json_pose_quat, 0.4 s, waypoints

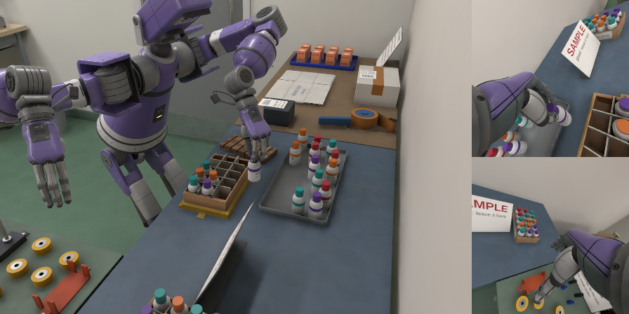R 330 -540 274, 0 -1 -100, 86 -50 0, 96, tips 15 -12 123, 21 106 124, 4 106 125, -13 107 122. L 503 -64 160, 1 0 -100, -91 42 -1, 16, tips 15 -29 124, 24 -58 126, 6 -62 125, -10 -42 56. Base. Camera 1017 -839 741, -51 68 -53, 81 59 -2
{"right": {"position": [0.330, -0.540, 0.274], "rotation": [0.002, 0.867, 0.499, -0.002], "gripper": 0.096, "thumb": [0.015, -0.012, 0.123], "index": [0.021, 0.106, 0.124], "middle": [0.004, 0.106, 0.125], "ring": [-0.013, 0.107, 0.122]}, "left": {"position": [0.503, -0.064, 0.160], "rotation": [0.004, -0.538, 0.843, -0.001], "gripper": 0.016, "thumb": [0.015, -0.029, 0.124], "index": [0.024, -0.058, 0.126], "middle": [0.006, -0.062, 0.125], "ring": [-0.010, -0.042, 0.056]}, "base": [0.000, 0.000, 0.000]}

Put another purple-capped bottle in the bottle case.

{"left": {"position": [0.453, -0.152, 0.164], "rotation": [0.002, -0.538, 0.843, -0.001], "gripper": 0.001, "thumb": [0.016, -0.044, 0.120], "index": [0.023, -0.050, 0.123], "middle": [0.006, -0.054, 0.122], "ring": [-0.010, -0.042, 0.057]}}
